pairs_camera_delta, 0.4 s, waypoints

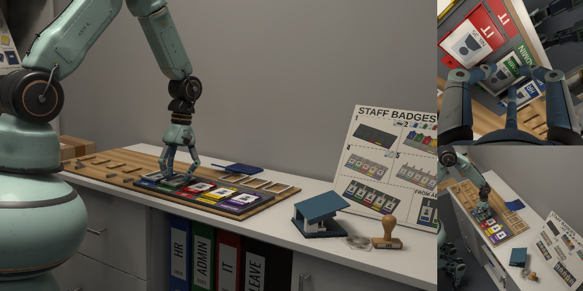R -126 86 1484, -12 99 9, -97 -14 18, 47, tips 0 -34 146, 22 13 144, -27 21 146. Base. Camera 477, 2 -97 -23

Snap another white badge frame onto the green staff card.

position x=+0 y=+1 z=+0 rotation rx=+0.0 ry=-0.1 rz=+0.0 grip=+1 thumb thumb_x=+0 thumb_y=-1 thumb_z=+0 index index_x=+6 index_y=+4 index_z=+2 middle middle_x=+0 middle_y=-4 middle_z=+0 | base forward=+0 left=+0 turn_left=+0.0
